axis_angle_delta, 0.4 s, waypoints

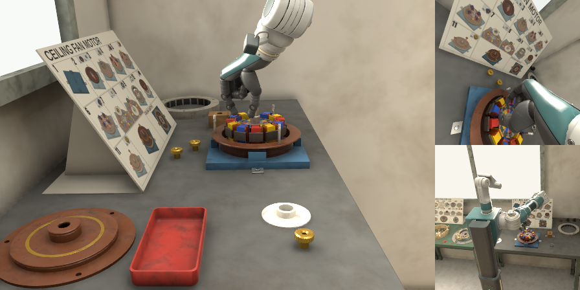R 487 -132 110, -8 -16 -98, 86 -52 1, 13, tips 15 27 124, 16 67 126, 6 44 71, -10 40 64, -22 40 57. Base. Camera 488 688 332, 6 -94 -34, -100 -5 -4

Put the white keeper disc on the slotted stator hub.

position: 0.0 0.0 0.0; gripper: 8.2; thumb: 0.0 -3.7 0.0; index: 0.5 3.7 -0.1; middle: -0.2 4.8 5.5; ring: 0.0 0.0 0.0; little: 0.1 -0.1 0.1
base: 0.0 0.0 0.0
